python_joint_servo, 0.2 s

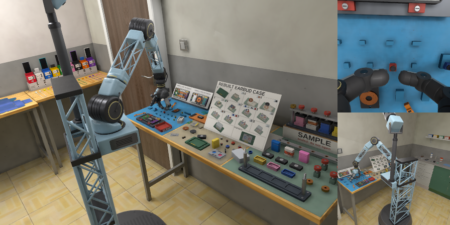R joints -31 45 16 102 -17 34 -45, 550 464 36, -1 3 -100, -21 98 3, 14, tips 0 -19 158, 30 122 159, 0 18 160, -30 124 157. Torso joints 555. Camera -138 -1312 851, 34 85 -41, 90 -42 -12
arm.servo_j([-0.538, 0.791, 0.280, 1.782, -0.305, 0.596, -0.793])
arm.gripper.move(0.014)
arm.move_thumb(0.000, -0.019, 0.158)
arm.move_index(0.030, 0.122, 0.159)
arm.move_middle(0.000, 0.018, 0.160)
arm.move_ring(-0.030, 0.124, 0.157)
torso.move(0.555)

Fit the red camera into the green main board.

arm.servo_j([-0.539, 0.803, 0.279, 1.779, -0.311, 0.588, -0.798])
arm.move_index(0.030, 0.126, 0.156)
arm.move_middle(0.000, 0.017, 0.160)
